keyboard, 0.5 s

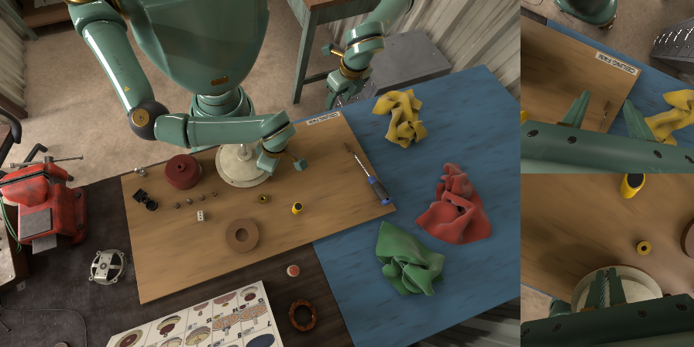R 36 707 310, 0 100 -1, -43 -1 -90, 8. L 234 629 491, 0 100 1, 87 0 49, 54. Base. Camera 801, 0 93 38, 100 0 0

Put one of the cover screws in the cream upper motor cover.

R> f9 s1 x8
